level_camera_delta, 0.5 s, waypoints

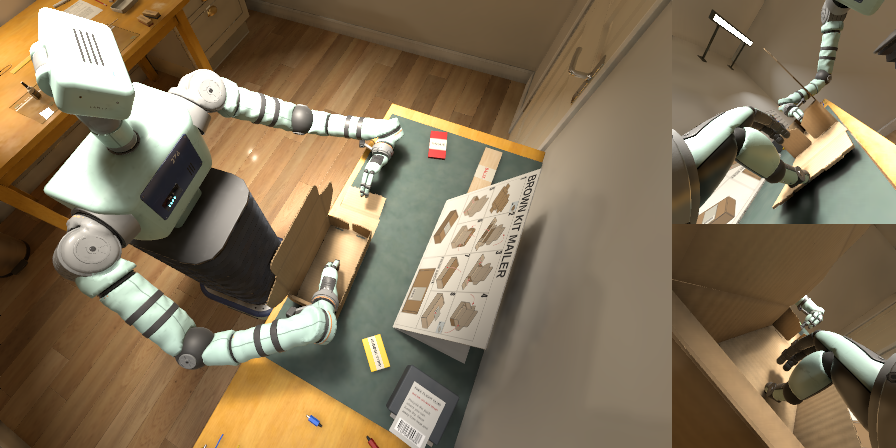R -73 861 239, 8 94 32, 22 -33 92, 29, tips 13 19 104, 18 61 105, 4 60 105. L 31 833 491, -25 71 -66, 24 71 67, 48, tips 13 -4 105, 18 -66 105, 4 -65 105. Base. Camera 1734, -7 91 42, 100 7 0

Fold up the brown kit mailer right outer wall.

R499510501501500500511t499490501i500500500m500501500 L494479486499500501479t501479498i500500500 B500500500
